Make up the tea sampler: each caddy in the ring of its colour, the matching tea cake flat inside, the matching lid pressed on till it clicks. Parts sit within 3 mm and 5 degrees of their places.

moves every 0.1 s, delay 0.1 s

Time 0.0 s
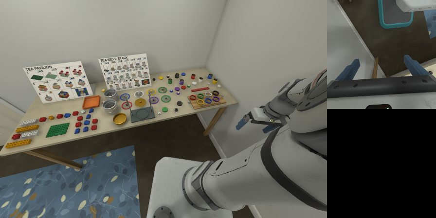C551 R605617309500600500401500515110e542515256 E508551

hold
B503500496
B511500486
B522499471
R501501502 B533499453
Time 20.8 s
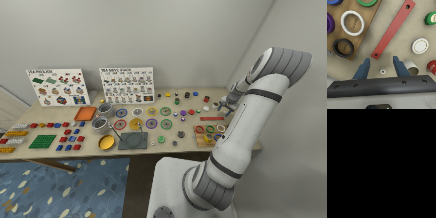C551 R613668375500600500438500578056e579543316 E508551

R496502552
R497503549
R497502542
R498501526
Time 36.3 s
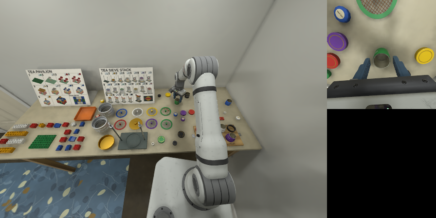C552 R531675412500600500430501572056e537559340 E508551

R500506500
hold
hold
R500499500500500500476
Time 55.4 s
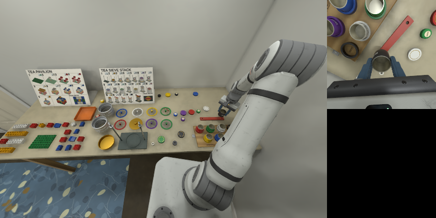C551 R611661365500600500430500572042e576536309 E508551

R534500458
R529500463
R518500477
R507499491
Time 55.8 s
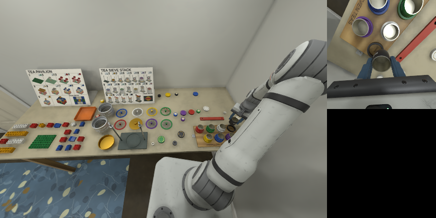C551 R624661348500600500430500572042e582534301 E508551

hold
hold
R500500500
R500509501501501500500
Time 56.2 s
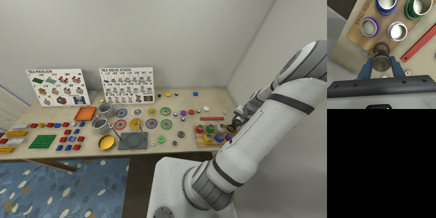C551 R626661346500600500430500572042e583534300 E508551

R500524501
R500532501
R500529500
R500520500
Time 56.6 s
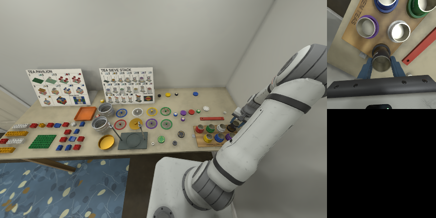C551 R626668346500600500431500572042e586537303 E508551

R500514499
R500510500
R500506500
R500503500500500500514
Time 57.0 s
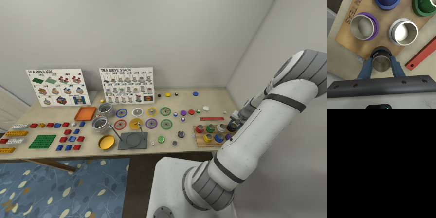C552 R626675346500600500431500572042e589541306 E508551

R500501500
hold
hold
hold
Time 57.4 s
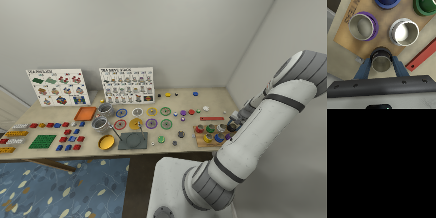C552 R626676346500600500431500572056e589541307 E508551

hold
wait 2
R500485500500500500487
R502472502
R513474513501504499500
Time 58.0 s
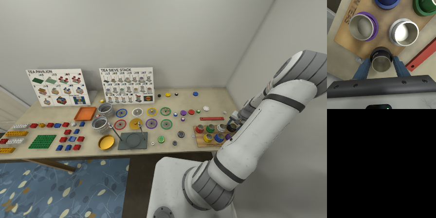C552 R626674346500600500431500572056e589540306 E508551

R525488525502509498500
R534499534502512497500
R534500534502512497500
R534501533502512496500
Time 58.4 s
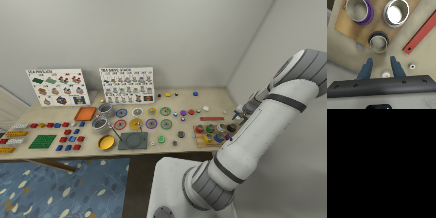C552 R634668354502600502438500579043e589541306 E508551

R533505532502511496500
R527514527502510497500
R520520520502508498500
R511516510
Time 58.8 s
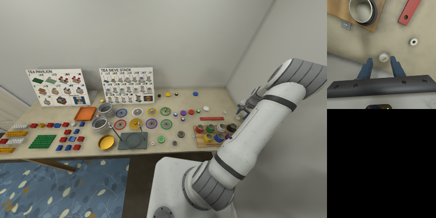C552 R647670367507600504451500587043e595550313 E508551

R504507504501502499500
hold
hold
hold
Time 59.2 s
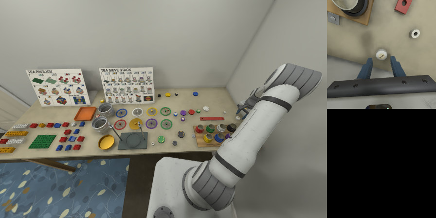C551 R650674370509600505455500589043e597554316 E508551

R500510500
R500518501
R500520501
R500512501500499499500
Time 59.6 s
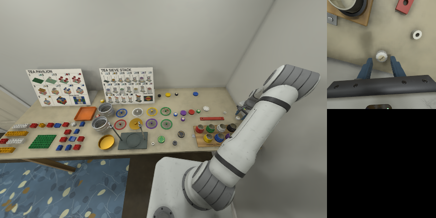C551 R650677370508600505455500589043e598556317 E508551

R500505499
hold
hold
R500500500500500500476
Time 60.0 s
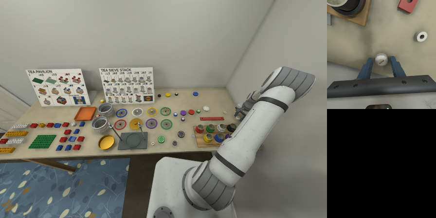C551 R650681370509599505454500589043e599558318 E508551

hold
hold
hold
hold
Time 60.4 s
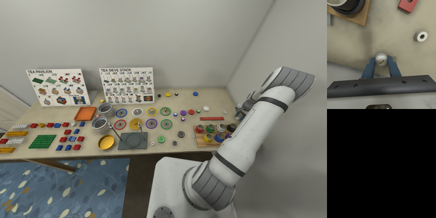C551 R650681370509599504454500589030e599558318 E508551

R500499500
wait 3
R500488500
R498475499
R490462494
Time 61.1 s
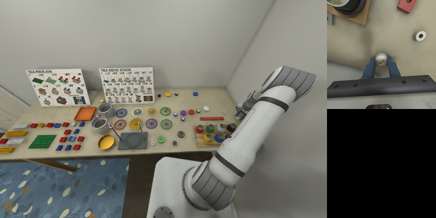C552 R650678370509599505454500589029e598558317 E508551

R480459488
R467466481
R457477475
R451489472
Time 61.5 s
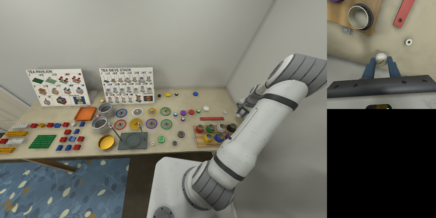C551 R640664364510599505454500589029e591545311 E508551

R449494471
R448498470
R449499470
R452500472
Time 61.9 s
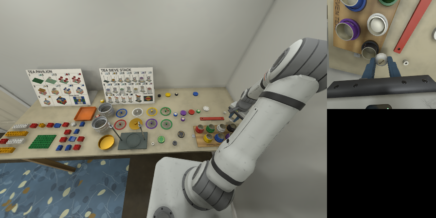C551 R620662353510599505454500589029e579534303 E508551

R459500476
R475500485
R490500494
hold
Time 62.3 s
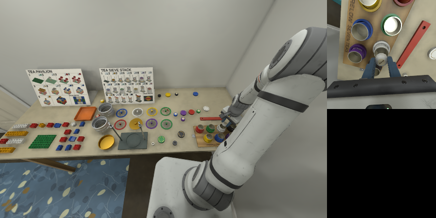C551 R606662345510599505454500589029e571528298 E508551

hold
hold
R500509500
R500519501500501501500
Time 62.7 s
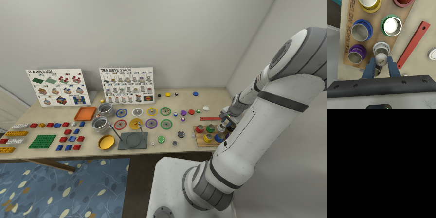C551 R606662345509599505455500589029e571528298 E508551

R500521501
R500515501
R500507499
R499503499500500499514
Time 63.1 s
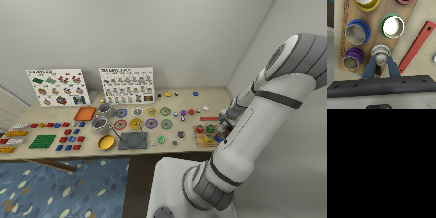C551 R606669345508600504455500589029e574531302 E508551

R500500500500500500507
hold
hold
hold
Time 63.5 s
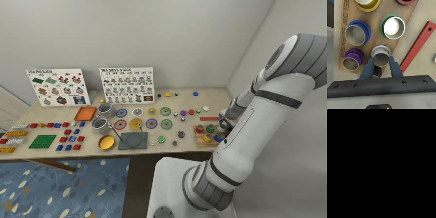C551 R606669345508600504455500589036e574532303 E508551

hold
R491496513500500500508
R480492526499500501500
R470493539499500502500
R466498544499500503500
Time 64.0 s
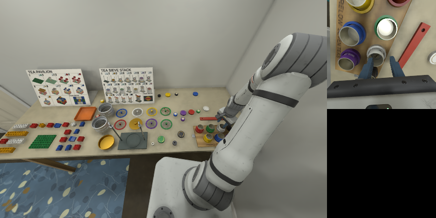C551 R603668350508600504455500589044e572532305 E508551

R464500547499500503500
R463501549499500503500
R463502548499499503500
R464506547499499503500
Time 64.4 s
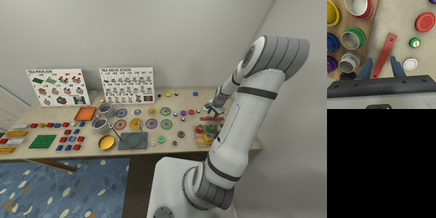C551 R589667368505600502456500590044e565535314 E508551

R468514542499500503500
R474520534
R485516520500500502500
R494506508
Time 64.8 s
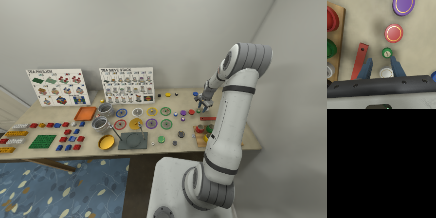C552 R576672385501600500455501589044e560544325 E508551

hold
hold
hold
R501510500
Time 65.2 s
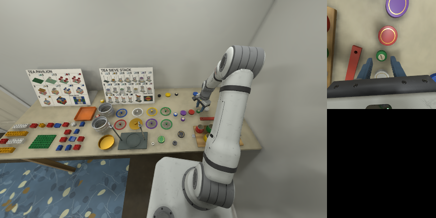C551 R574674387500600500455500589044e560545327 E508551

R502519500
R501520500
R500512500
hold
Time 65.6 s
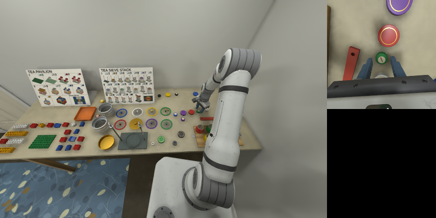C552 R575680387500600500455500589044e561549330 E508551

hold
R500500500
R500500500500500500476
hold
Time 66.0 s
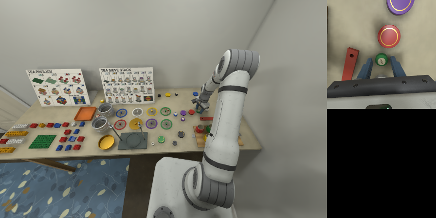C551 R574681387500600500455500589044e561549330 E508551

hold
hold
hold
hold
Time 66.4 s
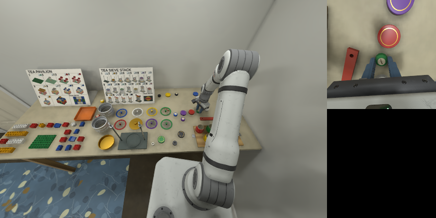C551 R574681387500600500455500589029e561549331 E508551

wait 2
R500489499
R501476498
R503464492
R505461482
R509467469
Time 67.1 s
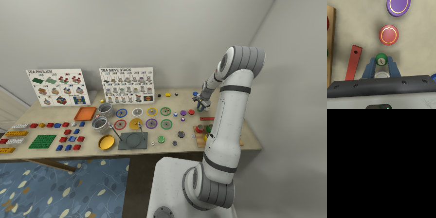C551 R575673386500600501455500589029e560544326 E508551

R512477457
R514488451
R515494449499500500500
R515498449
